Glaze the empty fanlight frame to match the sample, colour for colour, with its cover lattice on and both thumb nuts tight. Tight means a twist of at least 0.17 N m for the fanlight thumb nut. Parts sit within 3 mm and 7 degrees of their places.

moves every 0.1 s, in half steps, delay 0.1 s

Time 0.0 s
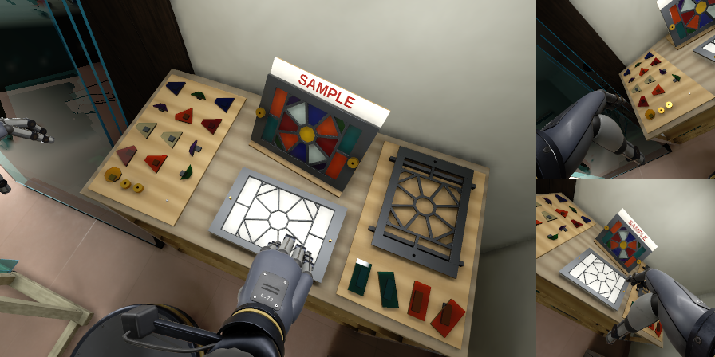C565 R497612264500600500537500593096t515488623i521606624m504606625r487607622l472604602e492568161 L381617320500600500463500407096t515512623i521394624m504394625r487393622l472396602e294588313

hold
Lm500502500
Li498500500m500519499r500511501l500502501
Li496500500m500544485r500542494l502524507
Li495500500m501555462r502563467l506554496
Lm502540457r503550448l507561468
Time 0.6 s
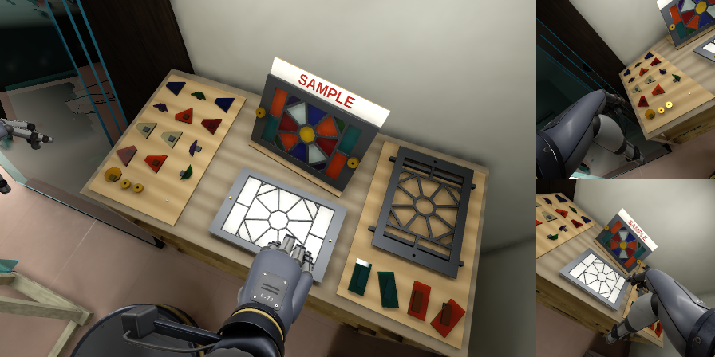C565 R497612264500600500537500593096t515488623i521606624m504606625r487607622l472604602e492568161 L381617320500600500463500407085t515512623i518395624m504428617r487424620l473411608e294588313

Li498500500m502517469l505538455
Lm501504488l501510466
Lm500501494l500499484
Lm500500496r500500495l500499494
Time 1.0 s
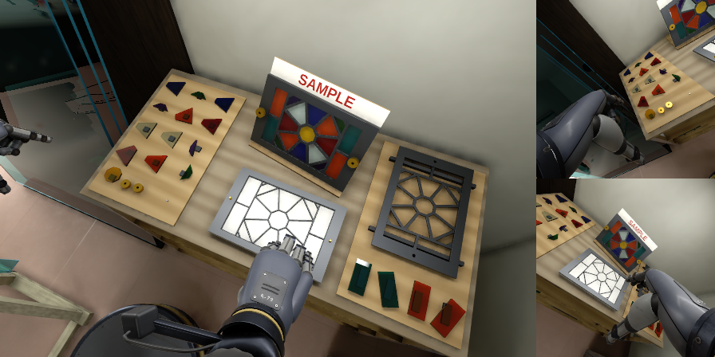C565 R497612264500600500537500593096t515488623i521606624m504606625r487607622l472604602e492568161 L381617320500600500463500407072t515512623i515395624m506456579r490460571l478461564e294588313

Rm500498500
Ri498500500m500481499r500489501l500498501 Lm500500498
Ri496500500m500456485r500458494l502476507
Ri495500500m502445462r502437467l506446496
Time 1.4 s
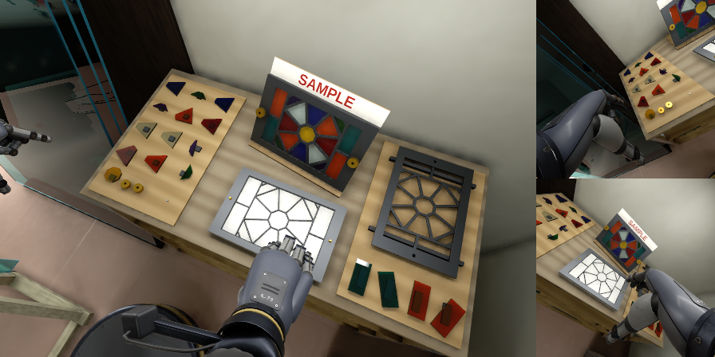C565 R497612264500600500537500593096t515488623i520606624m504593625r487599622l472602603e492568161 L381617320500600500463500407072t515512623i515394624m506456574r490460566l479461560e294588313

Rm502460456r503450448l507439468
Ri498500500l505462455
Rl501489465
Rm500499494l500500486
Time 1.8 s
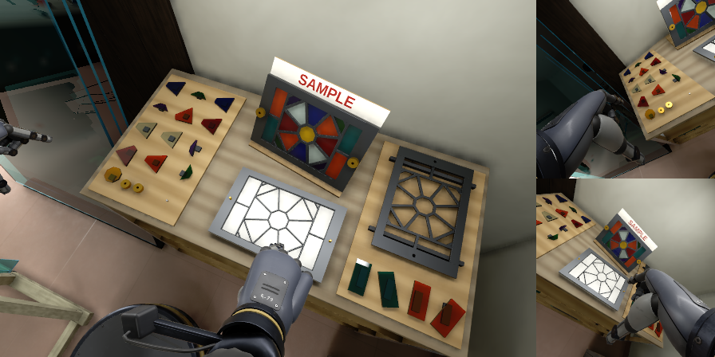C565 R497612264500600500537500593071t515488623i516605624m506544580r490540572l479537570e492568161 L381617320500600500463500407072t515512623i515394624m506456574r490460566l479461560e294588313

Rm500500495r500501495l501500495
Rl501501497 B500500497
Rl500501497 B500500488
Rr500500499l500501499 B500500476
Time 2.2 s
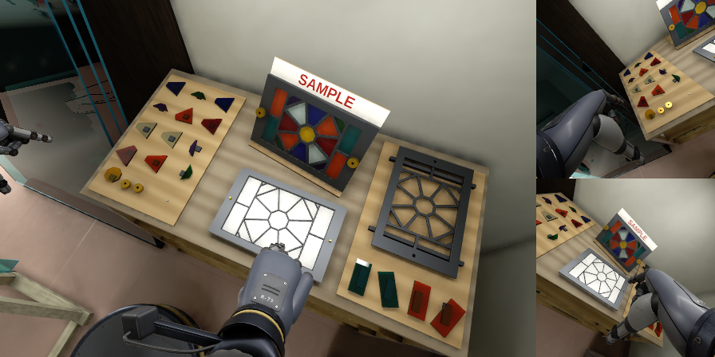C565 R497612264500600500538500593072t515488623i515606624m506544574r490540567l479538560e492568161 L381617320500600500462500407072t515512623i515394624m506456574r490460566l479461560e294588313

R501500498 B500500464
L503500497 B500500453
R501500498 B500500444
R501500498 L502500499 B500500436
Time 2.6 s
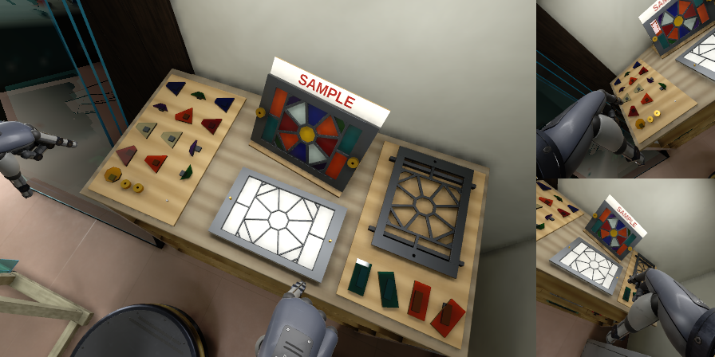C565 R504612247500600500549500587072t515488623i515606624m506544574r490540566l479539560e488569148 L396617316500600500452500413072t515512623i515394624m506456574r490460566l479461560e306588319

L502498499 B500500430
B500500426
R499500498 B500500423
B500500422
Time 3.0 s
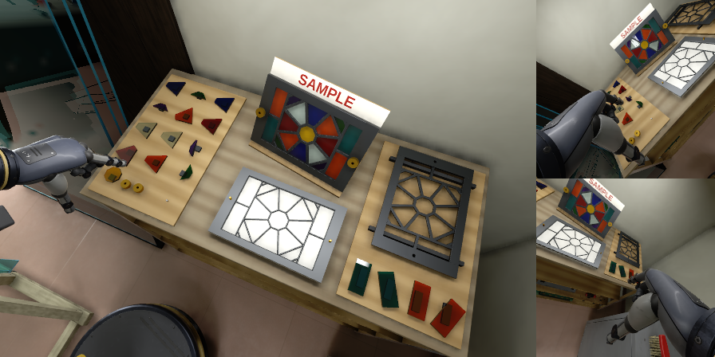C565 R512612215500600500566500575072t515488623i515606624m506544574r490540566l479539560e476569123 L421617306500600500434500425072t515512623i515394624m506456574r490460566l479461560e333588327

R499498498 B500500423
B500500426
B500500430
B500500437
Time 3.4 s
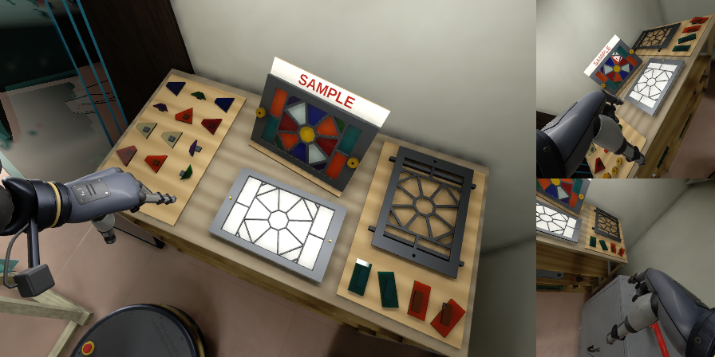C565 R513612180500600500581500558072t515488623i515606624m506544574r490540566l479539560e456569098 L445617289500600500419500442072t515512623i515394624m506456574r490460566l479461560e364588330

B500500445
R499500502 B500500455
L499500502 B500500466
R499500504 B500500477
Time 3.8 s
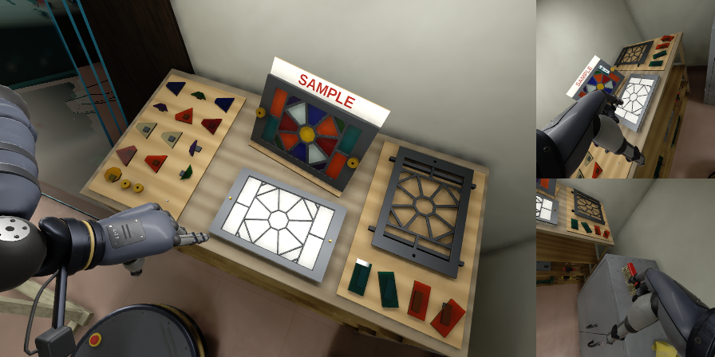C565 R508612157500600500589500545072t515488623i515606624m506544574r490540566l479539560e438569083 L458616275500600500411500455072t515512623i515394624m506456574r490460566l479461560e387588327

L497500503 B500500489
R501498504 B504500497
B514500501
L503502503 B526500501
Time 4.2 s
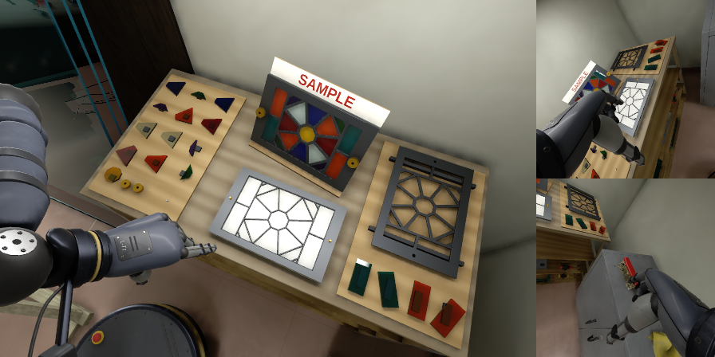C565 R508612153500600500591500542072t515488623i515606624m506544574r490540566l479539560e434569080 L461616272500600500409500458072t515512623i515394624m506456574r490460566l479461560e393588326

B538500500
B548500500
R505504503 B556500500
B561500499
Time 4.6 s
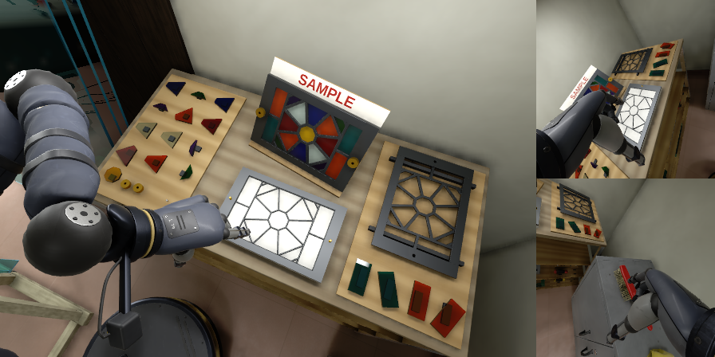C565 R524612161500600500591500542072t515488623i515606624m506544574r490540566l479539560e448568087 L477617280500600500409500458072t515512623i515394624m506456574r490460566l479461560e407588333

B564500499
B564500499
B562500499
B557500499
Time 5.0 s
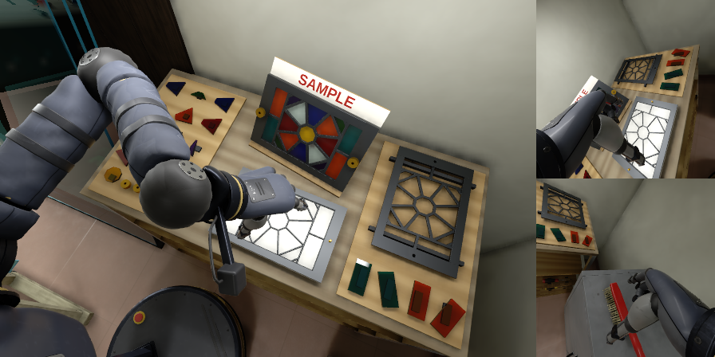C565 R549613172500600500591500542072t515488623i515606624m506544574r490540566l479539560e472568098 L503617292500600500409500458072t515512623i515394624m506456574r490460566l479461560e431588344

B549500500
B539500500
B528500500
B516500500
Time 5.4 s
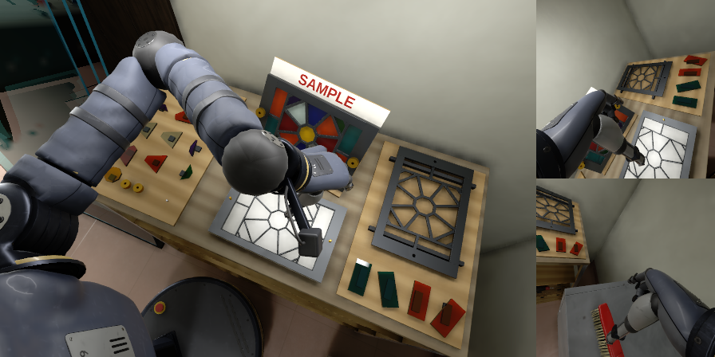C565 R568613180500600500591500542072t515488623i515606624m506544574r490540566l479539560e492568107 L521617300500600500409500458072t515512623i515394624m506456574r490460566l479461560e451588353

B505500503
B500500512
B499500525
L497500503 B500500540
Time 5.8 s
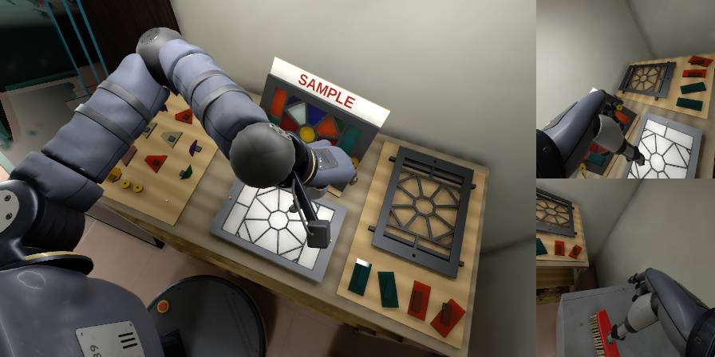C565 R570612184500600500590500544072t515488623i515606624m506544574r490540566l479539560e497568110 L521616303500600500410500456072t515512623i515394624m506456574r490460566l479461560e453588355

B500500552
R502500506 B500500562
L499500502 B500500569
R496498501 L496498501 B500500573
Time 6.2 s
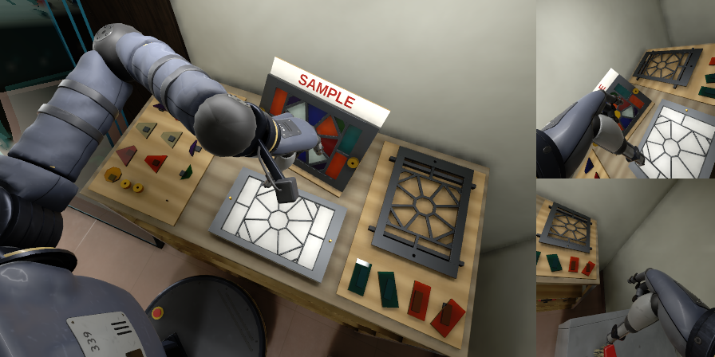C565 R575613209500600500582500558072t515488623i515606624m506544574r490540566l479539560e513568122 L507617318500600500418500442072t515512623i515394624m506456574r490460566l479461560e434588358

B500500574
R501500502 B500500573
B500500569
B500500562
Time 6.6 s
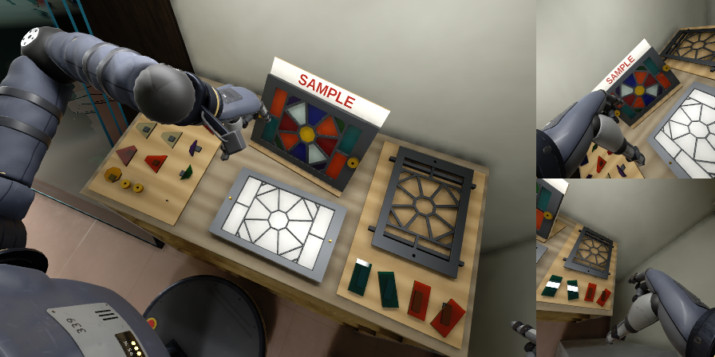C565 R574612243500600500567500574072t515488623i515606624m506544574r490540566l479539560e533568144 L484617335500600500433500426072t515512623i515394624m506456574r490460566l479461560e403589358

B500500553
B500500541
R501500496 L501500498 B500500527
L503500497 B500500513
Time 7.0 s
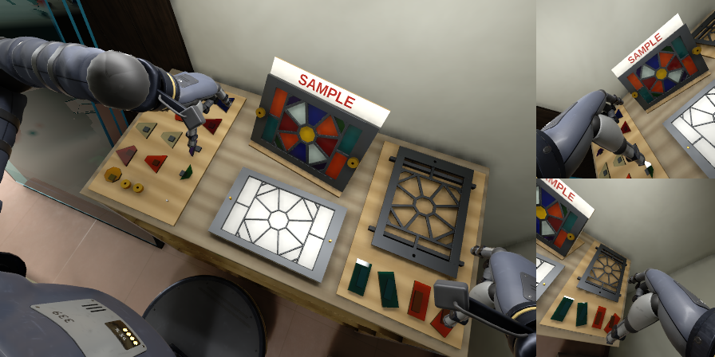C565 R570612265500600500555500583072t515488623i515606624m506544574r490540566l479539560e545568164 L467617342500600500445500417072t515512623i515394624m506456574r490460566l479461560e382589353

R503500495
hold
L502500499
hold
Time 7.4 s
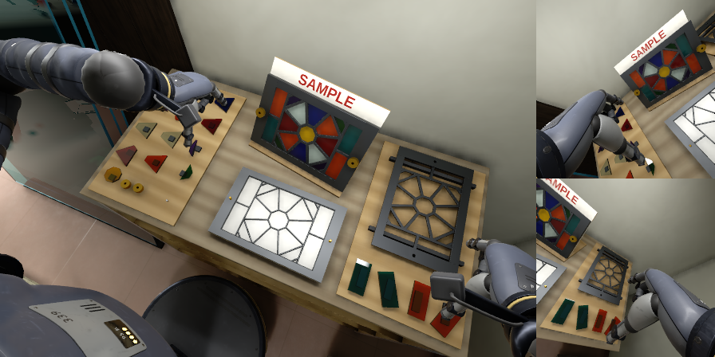C565 R570612266500600500554500584072t515488623i515606624m506544574r490540566l479539560e546569166 L466617342500600500446500416072t515512623i515394624m506456574r490460566l479461560e379589352

hold
hold
L494484508500506500500t500498500i500501500
L483472522500514500500t500490502i500509502
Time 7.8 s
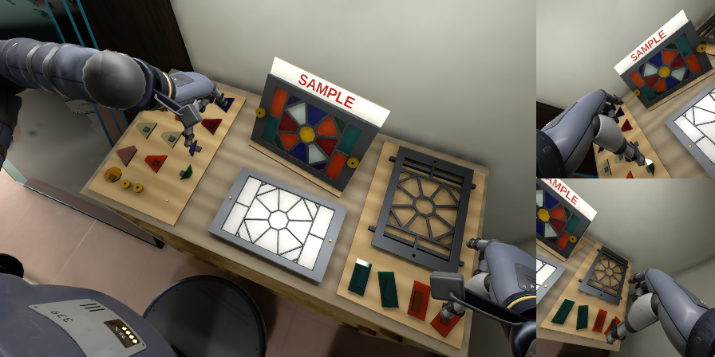C565 R570612266500600500554500584072t515488623i515606624m506544574r490540566l479539560e546569166 L466617343500600500445500416072t515512623i515395624m506456574r490460566l479461560e380589352

L462474549500530500500t500487501i500512501
L443486575500546500500t500486501i500515501
L427494594499556498500t500489500i500512500
L421498602499562498500t500489500i500512500
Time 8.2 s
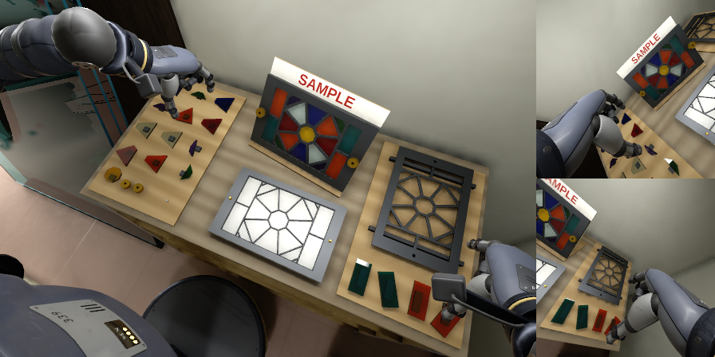C565 R570612266500600500554500584072t515488623i515606624m506544574r490540566l479539560e546569166 L457612355500600500425500433049t515497625i515410625m506456574r490460566l479461560e366590350

L423502606500566500500t500495500i500504500l500500499
L426514603500564500500t501484499i501515499m500500498r500499498l500500498
L436546589502556499500t500497500i500502500m501500500r500499500l501500500
L448582571502546499500t500489499i500512499m500500499r500500499l501500499e480528489
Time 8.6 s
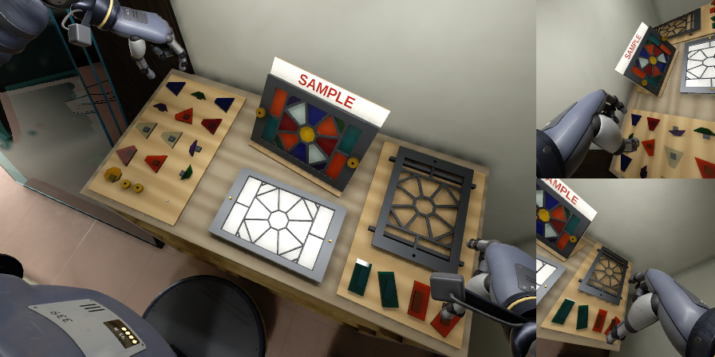C565 R570612266500600500554500584072t515488623i515606624m506544574r490540566l479539560e546569166 L440614377500600499404500474029t516484624i516424625m506456573r490460565l478461559e350595344

L465610546502530499500t499504500i499495500m500500501r500500501l500500501e482532489
L482624524502516499500e484536488
L493626506e489534491
L498618501
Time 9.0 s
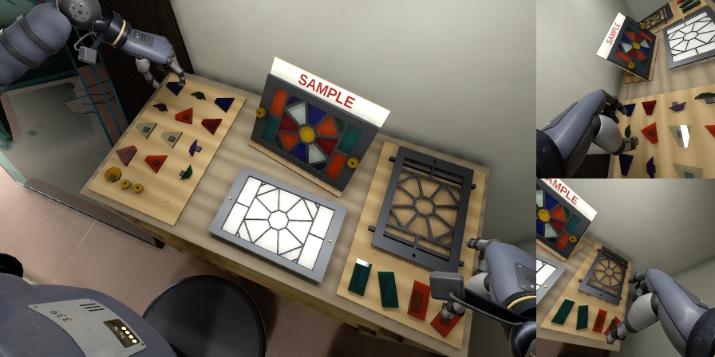C565 R569612266500600500554500584072t515488623i515606624m506544574r490540566l479539560e546569166 L434638385500600500400500493032t515485624i515421625m506456574r490460566l479461560e346602342

L500602500
L500586500
L499566498
L499546498
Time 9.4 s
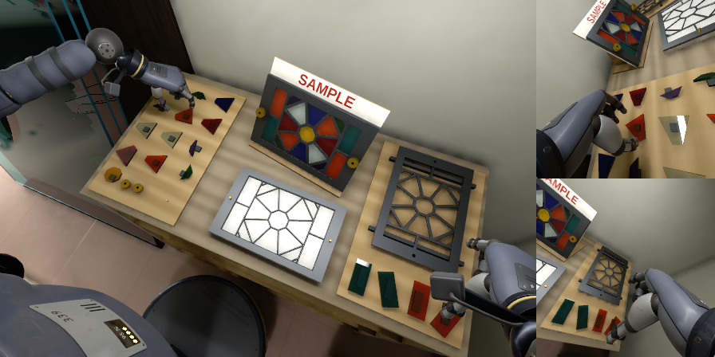C565 R570612266500600500554500584072t515488623i515606624m506544574r490540566l479539560e546569166 L434659385500600500400500493033t515487624i515420625m506456574r490460566l478461560e345609340

L502522499
hold
L500500500
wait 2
L500498500
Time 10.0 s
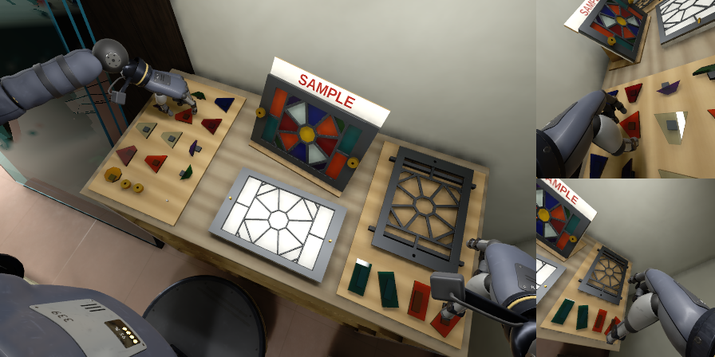C565 R570612266500600500554500584072t515488623i515606624m506544574r490540566l479539560e546569166 L434664385500600500400500493033t515487624i515420625m506456574r490460566l478461560e346611340

hold
L500496500
hold
hold
hold
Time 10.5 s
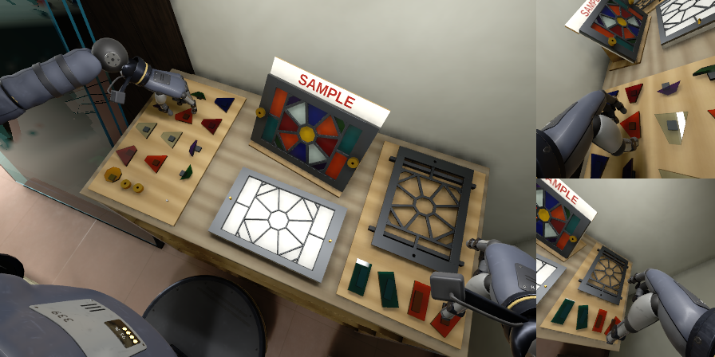C565 R570612266500600500554500584072t515488623i515606624m506544574r490540566l479539560e546569166 L434663385500600500400500493033t515487624i515420625m506456574r490460566l478461560e346611340

L499508498
L499514498
L499516498
L498512501
hold
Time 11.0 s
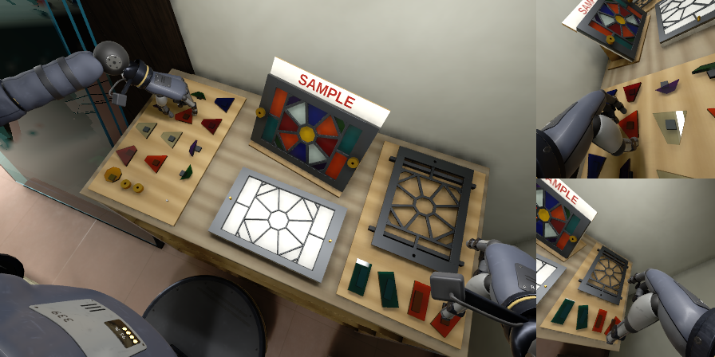C565 R570612266500600500554500584072t515488623i515606624m506544574r490540566l479539560e546569166 L434665385500600500400500493033t515487624i515420625m506456574r490460566l478461560e346611340

L500502500
hold
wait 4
L499502498
hold
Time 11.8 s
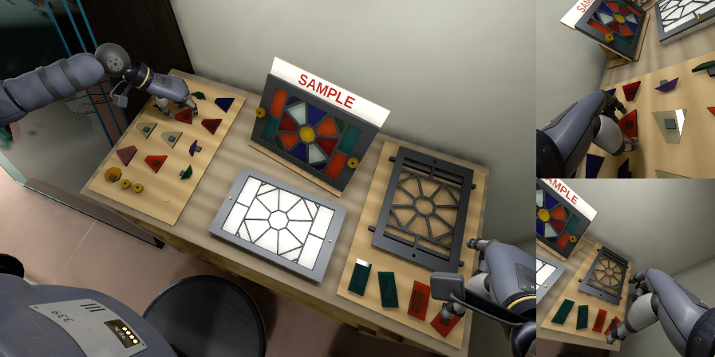C565 R570612266500600500554500584072t515488623i515606624m506544574r490540566l479539560e546569166 L434666385500600500400500493033t515487624i515420625m506456574r490460566l478461560e346612340

L498500501
hold
hold
Lt500494500i500505500
hold
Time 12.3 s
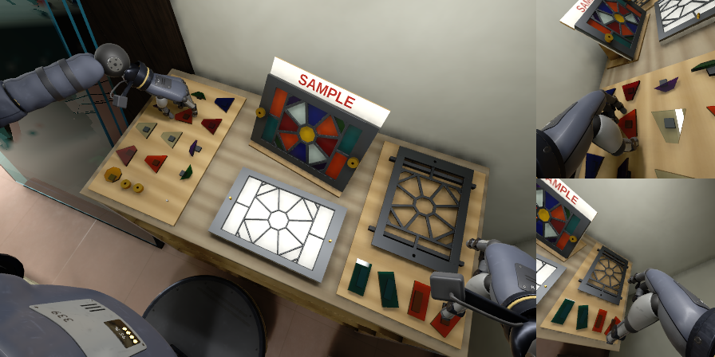C565 R570612266500600500554500584072t515488623i515606624m506544574r490540566l479539560e546569166 L433667385500600500400500493033t515487624i515420625m506456574r490460566l478461560e346612340

Lt500494500i500505500
Lt500496500i500505500
Lt500501500
Li500505500
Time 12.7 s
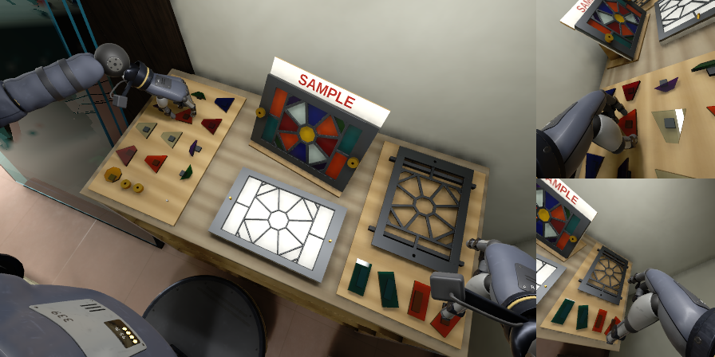C565 R570612266500600500554500584072t515488623i515606624m506544574r490540566l479539560e546569166 L433666385500600500400500493025t515481624i515425625m506456574r490460566l478461560e346612340

Li500505500
Li500505500
Li500505500
Lt500498500i500501500
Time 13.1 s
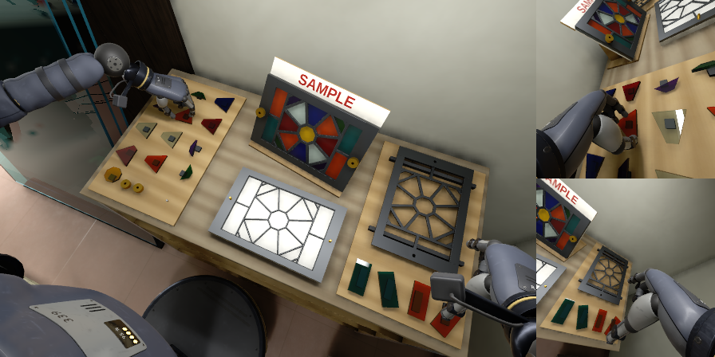C565 R570612266500600500554500584072t515488623i515606624m506544574r490540566l479539560e546569166 L434666385501600500400501493025t515483624i515429626m506456574r490460566l478461560e346612340

Lt501493499i501505499m500500499r500500499l500500499
Lt501488498i501510497m500500497r500500497l501500497
Lt501487498i502513497
Lm500500497r500500497l501499497
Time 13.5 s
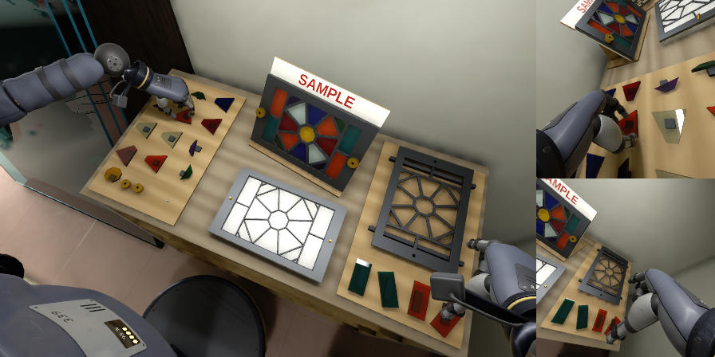C565 R570612266500600500554500584072t515488623i515606624m506544574r490540566l479539560e546569166 L433666385500600500400501493020t515479624i515431625m506456572r490460564l479461558e346612340

Lm500500497r500500497l501499497
L500500500m500500497
Lm500500497r500500497l500500498
L500498500
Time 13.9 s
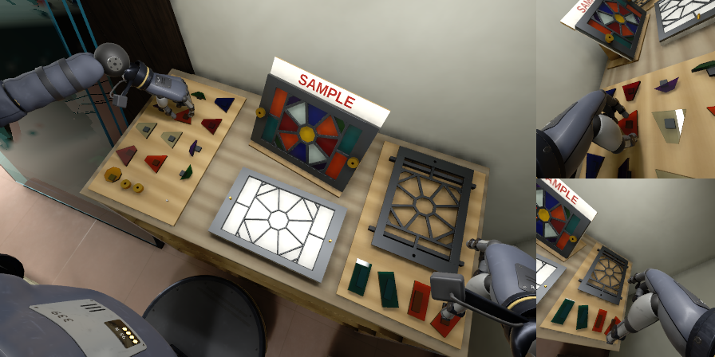C565 R570612266500600500554500584072t515488623i515606624m506544574r490540566l479539560e546569166 L433666385500600500400500493020t515479624i516432625m506456568r491460561l479460555e346612340

L500496500i501511497m500500497r500500497l500500498
L500496500
L500492500m500500497r499499498l500499498
L500486500
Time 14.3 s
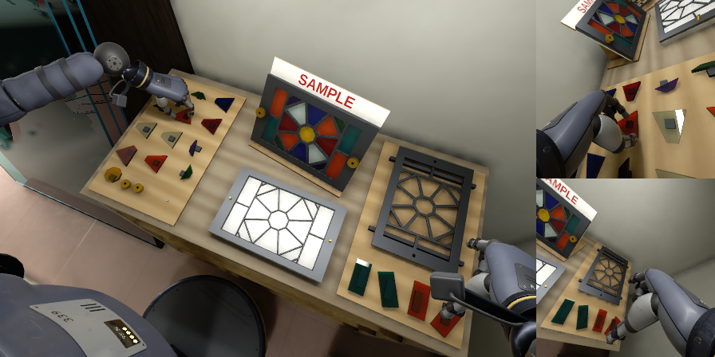C565 R570612266500600500554500584072t515488623i515606624m506544574r490540566l479539560e546569166 L433666385500600500400500493020t515479624i516432625m506456565r491460558l479460552e346612340

L500480500
L500474500m500499499r500499499l500499499
L500476500
hold
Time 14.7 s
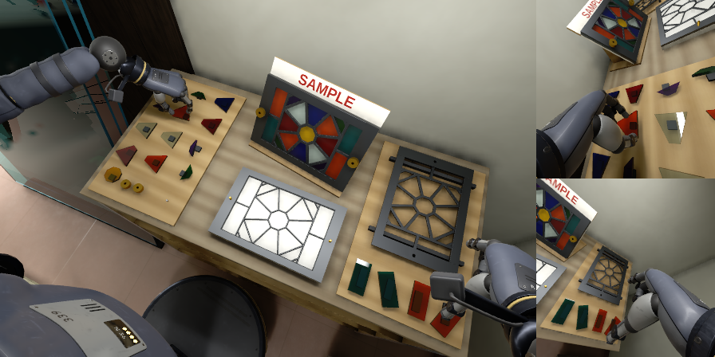C565 R570612266500600500554500584072t515488623i515606624m506544574r490540566l479539560e546569166 L433661385500600500400500493021t515479624i516432625m506456563r490459557l478459551e345610340

Lr500498499
L500500500
hold
L507494494
L516482485500498500500
L536478467500496500500
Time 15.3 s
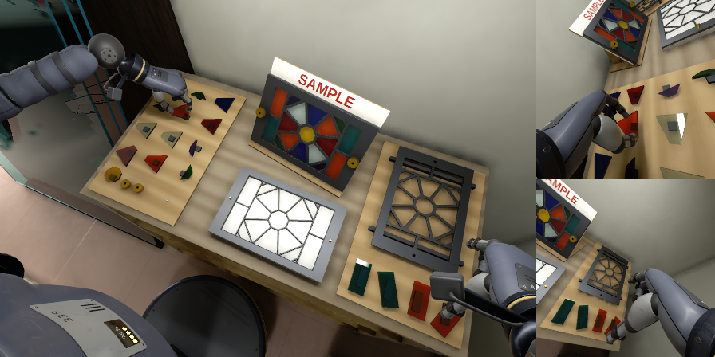C565 R570612266500600500554500584072t515488623i515606624m506544574r490540566l479539560e546569166 L434660385500600500400500493021t515479624i516432625m506455563r490457556l478458551e345610340

L560484443498494501500e520496511
L582492424498492501500e532498516
L592494415500490500500e543504519
L597496409500490500500e556512521
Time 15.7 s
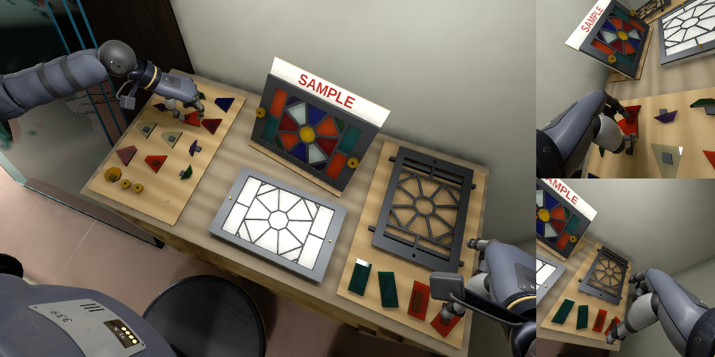C565 R569612266500600500554500584072t515488623i515606624m506544574r490540566l479539560e546568166 L446657374500600499401500489021t515479624i516432625m506455563r490457556l478458551e349609342

L598498409498490499500e567516522
L598498409498490499500e579520521
L598500409500490500500e593518519
L598500409500488500500
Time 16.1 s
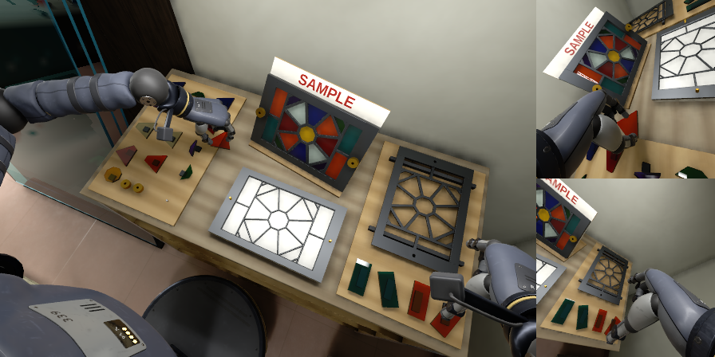C565 R569612266500600500554500584072t515488623i515606624m506544574r490540566l479539560e546569166 L467656354500600498402500481021t515479624i516432625m506455563r490457556l478458551e364612347

L598500407499488498500
L598498409499490498500
L597500409498490501500
L595502410498490501500e620510482
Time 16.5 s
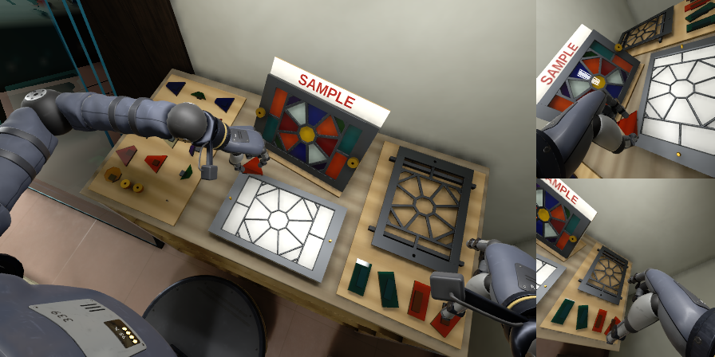C565 R570612266500600500554500584072t515488623i515606624m506544574r490540566l479539560e546569166 L489656335501600498404500474021t515479624i516432625m506455563r490457556l478458551e387617348

L591504413499490498500
L582506424499490498500
L568512434500492500500
L547520455
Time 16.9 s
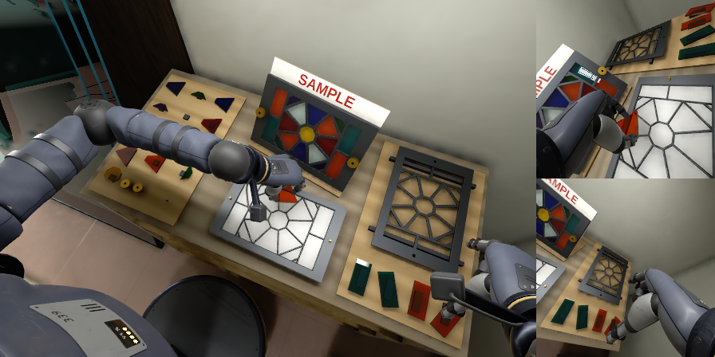C565 R570612266500600500554500584072t515488623i515606624m506544574r490540566l479539560e546569166 L509657316501600497406500466021t515479624i516432625m506455563r490457556l478458551e412620343

L522528477
L505526494499498498500
hold
hold
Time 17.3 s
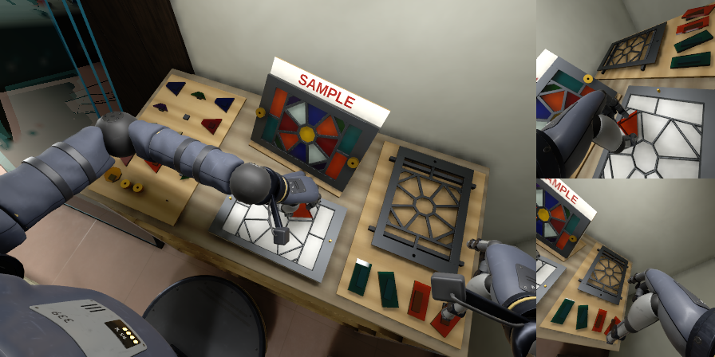C565 R570612266500600500554500584072t515488623i515606624m506544574r490540566l479539560e546569166 L515662310501600497407500464021t515480624i516432625m506455563r490457556l478458551e419623338

L500500500
hold
L500502500
L499506498
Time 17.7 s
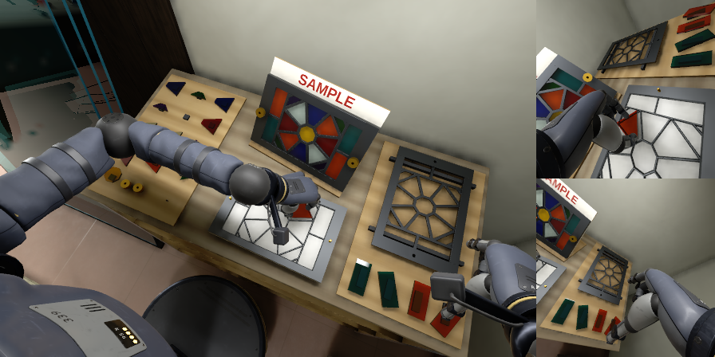C565 R570612266500600500554500584072t515488623i515606624m506544574r490540566l479539560e546569166 L515663310501600497407500464021t515480624i516432625m506455563r490457556l478458551e419623338

L499510498
L500510500
L500508500
L500506500
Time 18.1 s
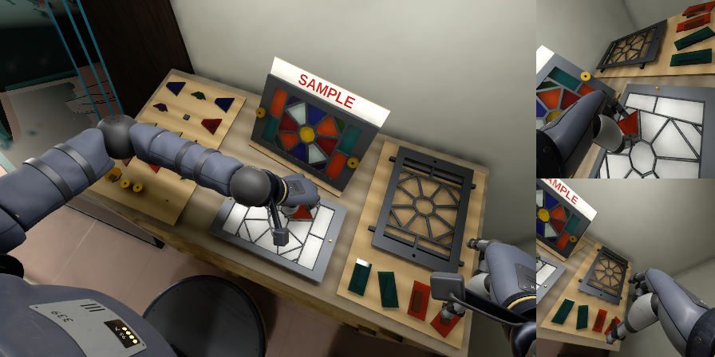C565 R570612266500600500554500584072t515488623i515606624m506544574r490540566l479539560e546569166 L515665310501600497407500464021t515480624i516432625m506455563r490457556l478458551e419624338

hold
hold
hold
Lt501490498i501510498m500500501r500500501l500500501
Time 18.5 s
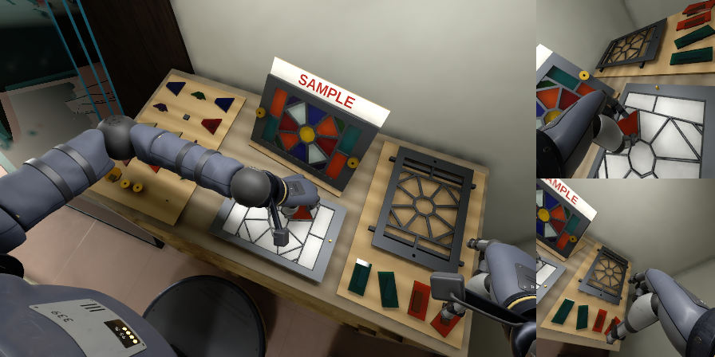C565 R570612266500600500554500584072t515488623i515606624m506544574r490540566l479539560e546569166 L515665310501600497407500464021t515480624i516432625m506455563r490457556l478458551e419625338

Lt500494499i500503499m500501505r500501502l500500503
Lt500499500i500497500m500499507r500502505l501502506
Lt500501500i499494500m500501509r500503508l501502507
Lt500502500i499494500m500501507
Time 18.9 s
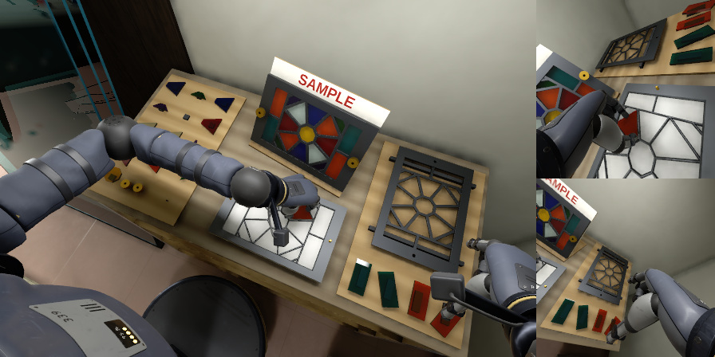C565 R570612266500600500554500584072t515488623i515606624m506544574r490540566l479539560e546569166 L515665310501600497407500464020t515479624i516431625m506456567r490458558l478459554e419625338

Li500497500m500501504r500501505l500501503
L498498501t500501500
L498494501
L494486502500502500500e496486507
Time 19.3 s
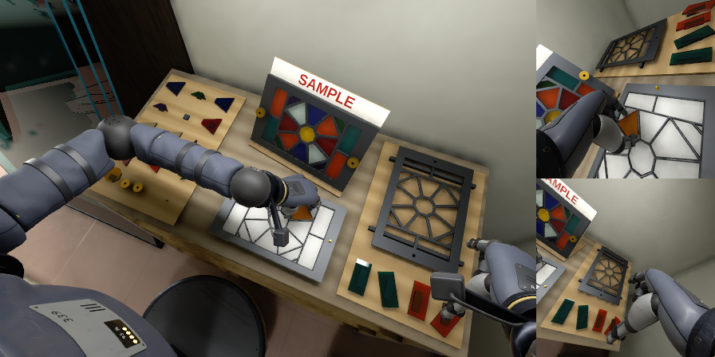C565 R570612266500600500554500584072t515488623i515606624m506544574r490540566l479539560e546569166 L515665310501600497407500464024t515481624i515426625m506457574r490460566l479461559e419625338

L485476506500506500500
L462474519500512500500
L432482537500520500500
L407490554502526499500
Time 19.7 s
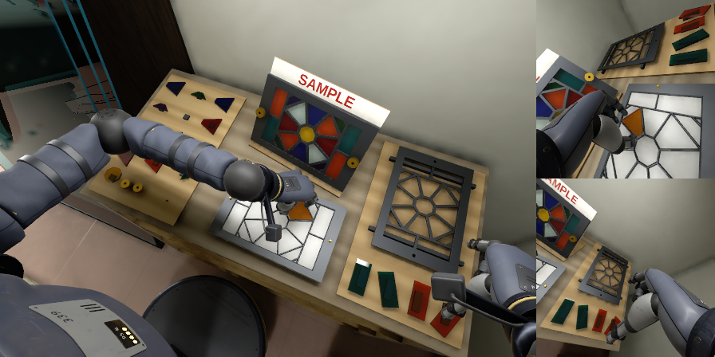C565 R570612266500600500554500584072t515488623i515606624m506544574r490540566l479539560e546569166 L512661312501600497405500468024t515481624i515426625m506457574r490460566l479461559e415622341

L395494568502532499500
L395498576500534500500e369472528
L402500585501534502500
L408500593501532502500
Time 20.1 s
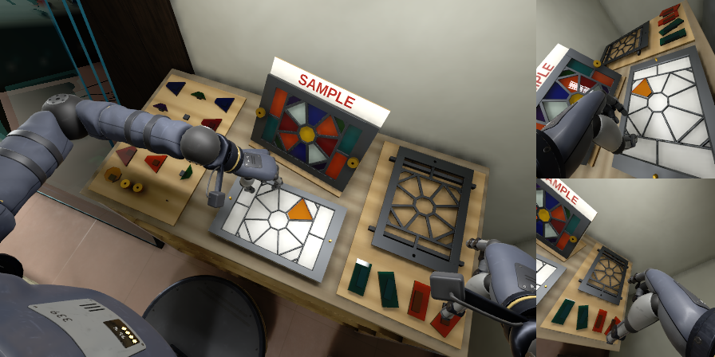C565 R569612266500600500554500584072t515488623i515606624m506544574r490540566l479539560e546569166 L490660325501600499400501490024t515481624i515426625m506457574r490460566l479461559e389618348

L415498600500530500500
L419498603500530500500
L423502608500530500500
L432502609501530502500
